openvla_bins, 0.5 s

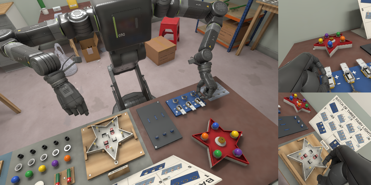R -233 75 592, 8 67 74, 67 52 -54, 17, tips 15 24 124, 15 69 125, 7 43 74, -10 40 66, -21 39 60. L 330 31 752, -24 87 43, -47 -49 73, 0, tips 17 -38 107, 19 -54 109, 7 -43 69, -10 -41 61, -21 -40 55. Base. Camera 1420, -8 -67 -74

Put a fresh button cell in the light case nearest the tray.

128 128 128 128 128 128 44 128 128 128 128 128 128 128 128 128 128 128 128 128 128 128 123 131 128 128 128 128 1 128 128 128 128 128 128 128 128 128 128 128 128 128 128 128 128 128 128
